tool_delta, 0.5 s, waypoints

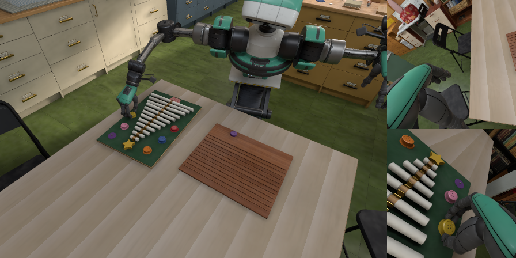R -286 731 847, 0 100 0, -48 0 -88, 26, tips 14 24 124, 24 65 126, 7 66 125, -10 43 56, -22 42 51. L 602 442 625, 0 100 0, 8 0 100, 96, tips 15 12 123, 21 -106 124, 4 -106 125, -13 -107 122, -28 -104 102. Base. Camera 760, 1 70 71, 100 -2 0

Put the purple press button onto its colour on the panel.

R517503469500500498513t500495500i500509500m500508500r500497508l500498505 L500500500 B500500500
